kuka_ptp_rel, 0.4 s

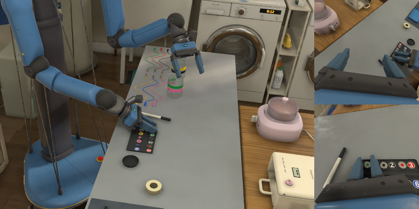R joints -19 4 84 35 -42 135, 561 44 24, 55 60 -57, 74 -68 0, 24. L joints 17 2 122 27 -85 149, 548 258 190, 67 -26 -69, -36 -93 0, 94. Torso joints 694. Camera 1404 -853 967, -56 61 -56, 71 70 6

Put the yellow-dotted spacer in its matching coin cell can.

R: PTP_REL {A1 0.35, A2 0.04, A3 1.48, A4 0.22, A5 -2.09, A6 -0.67}
